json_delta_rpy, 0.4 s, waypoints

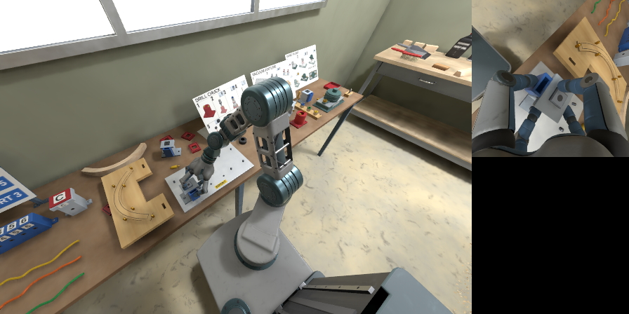R 402 102 915, -1 62 -78, 100 8 5, 70, tips 0 -45 157, 31 0 154, 0 44 157, -33 0 155. Base. Head -33 51. Camera 3 122 1552, 53 -34 -78, -54 -84 0

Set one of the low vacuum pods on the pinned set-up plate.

{"arm": {"position": {"x": 1.5, "y": 0.3, "z": -2.3}, "rotation": {"roll": 0.0, "pitch": -0.1, "yaw": -0.3}, "grip": 0.48, "thumb": {"thumb_x": 0.0, "thumb_y": -4.8, "thumb_z": 0.1}, "index": {"index_x": 4.7, "index_y": 0.0, "index_z": 0.2}, "middle": {"middle_x": 0.0, "middle_y": 4.6, "middle_z": 0.0}, "ring": {"ring_x": -4.6, "ring_y": 0.0, "ring_z": 0.0}}, "base": {"forward": 0.2, "left": 0.0, "turn_left": 0.0}}
